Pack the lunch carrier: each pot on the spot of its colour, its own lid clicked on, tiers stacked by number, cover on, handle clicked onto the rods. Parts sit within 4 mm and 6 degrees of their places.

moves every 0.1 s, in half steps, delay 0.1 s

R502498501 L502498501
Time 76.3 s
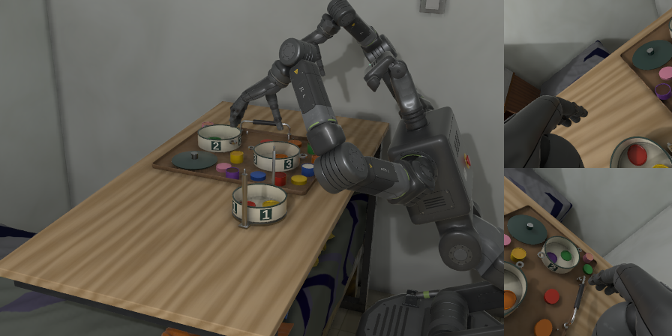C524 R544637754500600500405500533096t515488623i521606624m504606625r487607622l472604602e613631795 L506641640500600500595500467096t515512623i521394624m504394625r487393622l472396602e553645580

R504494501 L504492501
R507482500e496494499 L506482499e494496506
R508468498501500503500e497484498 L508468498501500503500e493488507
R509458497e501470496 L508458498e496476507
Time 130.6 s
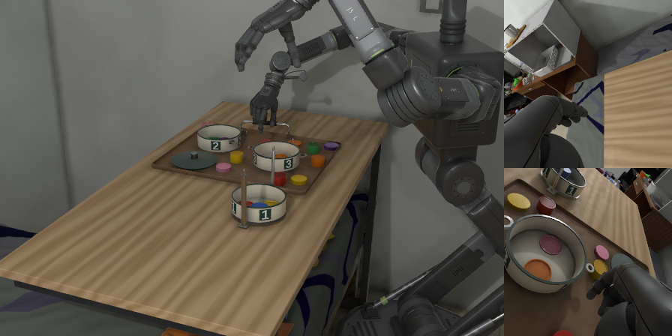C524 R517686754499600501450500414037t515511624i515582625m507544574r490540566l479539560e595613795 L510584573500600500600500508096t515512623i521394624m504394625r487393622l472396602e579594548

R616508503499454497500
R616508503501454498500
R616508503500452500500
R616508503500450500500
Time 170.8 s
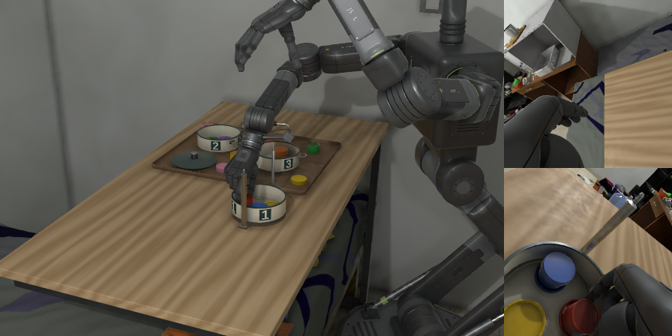C524 R497698644500600500451500413027t514518624i515575626m507546562r490542556l478541551e543624731 L510584572500600500600500508096t515512623i521394624m504394625r487393622l472396602e579593548

R502460504t500495500m500499506r500499504l500498505
R503432517m500500506r500498507
R508414532t501499500m500500506e506448542
R512410558500502500500m500499505r500500504l501500502e513444564
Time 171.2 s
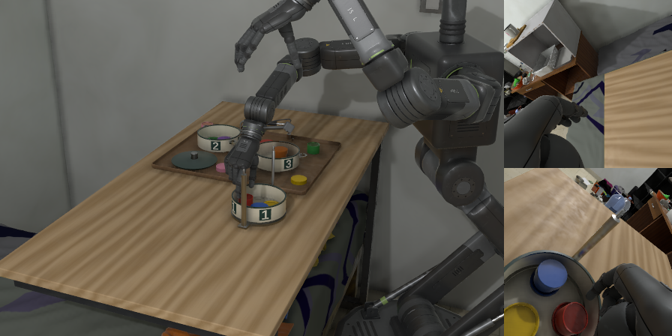C524 R497688646500600500451500413035t514513624i515581626m507545569r490540562l478539556e543620733 L510584572500600500600500508096t515512623i521394624m504394625r487393622l472396602e579593548

R515426582m500499504r500500502e521454577
R516446602498504499500r500500502l500500502e533470594
R518464610l500500502e539482593
R519486612500502500500e545494590
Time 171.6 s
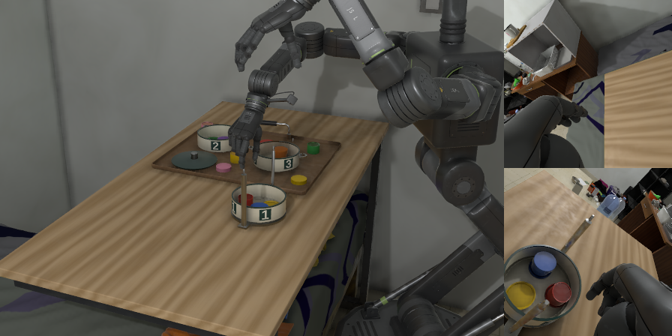C524 R500675662499600499450499414035t515512624i515581626m507544574r490540565l478539558e547611749 L510583572500600500600500508096t515512623i521394624m504394625r487393622l472396602e579593548

R518500603501502498500e544502578
R515506582501502498500
R512508558
R506502528
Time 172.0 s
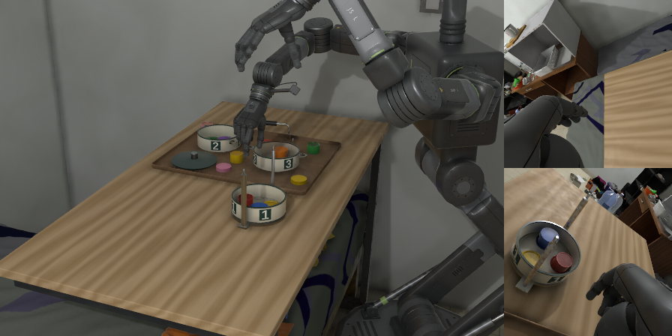C524 R503675681500600500449499414035t515512624i515581626m507544574r490540566l479539559e556610765 L510584573500600500600500508096t515512623i521394624m504394625r487393622l472396602e579594548

R503500509
R502498501
hold
hold
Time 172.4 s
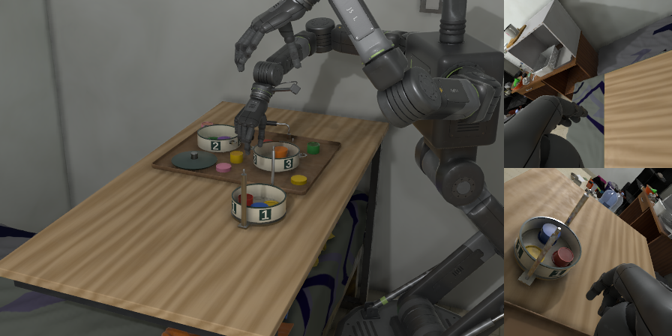C524 R503675683500600500449500414035t515512624i515581626m507544574r490540566l479539559e558611768 L510584572500600500600500508096t515512623i521394624m504394625r487393622l472396602e579593548

R502504501e500520500 L502504501e492512504
R500518500e502562504 L501518503e479534510
R500538500e503602507 L499538502e472556513
R502554501e503622507 L497552501499500497500e471570512
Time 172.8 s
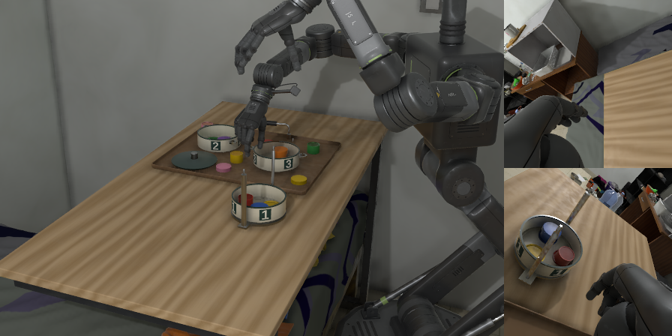C524 R503678683500600500449500414035t515512624i515581626m507544574r490540566l479539559e558616768 L510586573500600500600500508096t515512623i521394624m504394625r487393622l472396602e577596549

R502558501e502622504 L498558499e479568503
R502550501500500500500e502608501 L502550501e488556497
R503542499e501598498 L506540502e495546489
R503530499e499590497 L508530503e497534491
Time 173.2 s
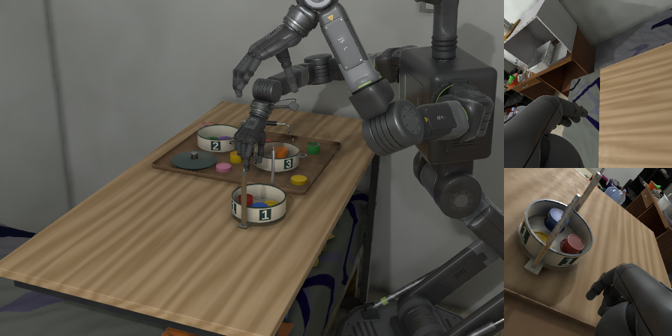C524 R503690683501600500448500414035t515512624i515581626m507544574r490540566l479539559e558639769 L509598572501600500600499508096t515512623i521394624m504394625r487393622l472396602e573610549

R503516499e498582496 L509516501501500503500e496526495
R502504501499500502500e499554494 Le497512498
Re501522496
L503494502
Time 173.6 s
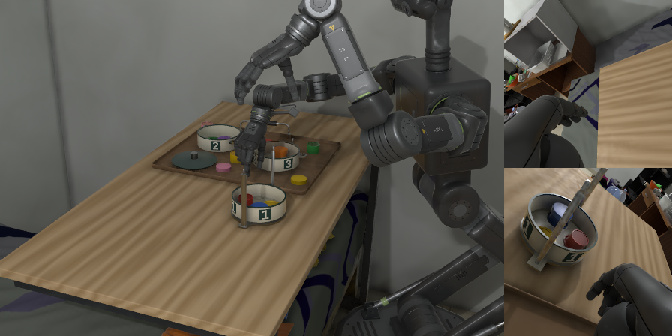C524 R503693683500600499448499414035t515512624i515581626m507544574r490540566l479539559e558655768 L510601572500600500600500509096t515512623i521394624m504394625r487393622l472396602e572615548

hold
R502500501
R502498501t500498500i500502500
R502488508t500497500i500503500
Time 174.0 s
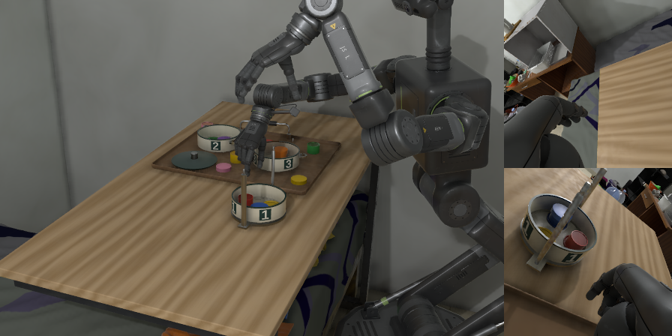C524 R503693683500600499449499414035t515512624i515581626m507544574r490540566l479539559e559655768 L510601573500600500600500508096t515512623i521394624m504394625r487393622l472396602e572615548

R506474521
R508468549
R515470575500498500500
R517476598500496500500 L503498502
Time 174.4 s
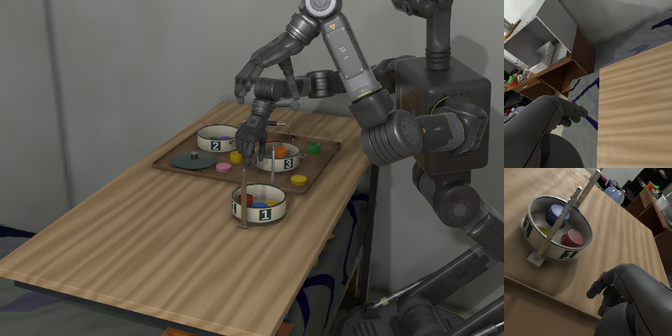C524 R504688690500600499449499414039t515509624i515584626m507544574r490540566l479539559e560653771 L510601572500600500600500508096t515512623i521394624m504394625r487393622l472396602e572615548

R518482606501494498500
R517486608
R517490608500496500500
R519494609500496500500
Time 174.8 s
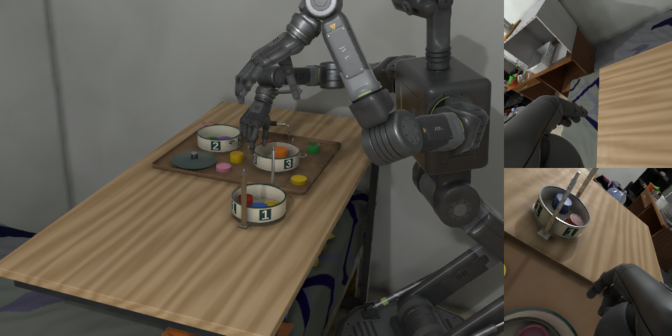C524 R507685708500600500451500413039t515509624i515584626m507544574r490540566l479539559e572649783 L510601573500600500600500508096t515512623i521394624m504394625r487393622l472396602e572615548

R519494609500494500500
R519496609
R517500608501496498500
R517502608503496499500
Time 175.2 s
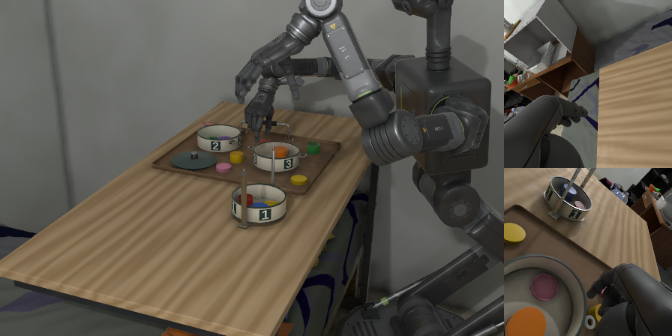C524 R511684733500600499454499411039t515509624i515584626m507544574r490540566l479539559e585644792 L510601573500600500600500508096t515512623i521394624m504394625r487393622l472396602e572615548

R517506608503494499500
R518512603
R517518593500496500500
R514524569
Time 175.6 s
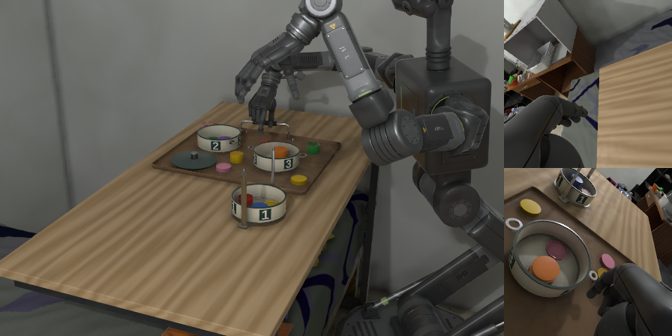C524 R514686754500600500457500410039t515509624i515584626m507544574r490540566l479539559e595639796 L510601573500600500600500508096t515512623i521394624m504394625r487393622l472396602e572615548

R508526542
R503518517
R501506506
hold
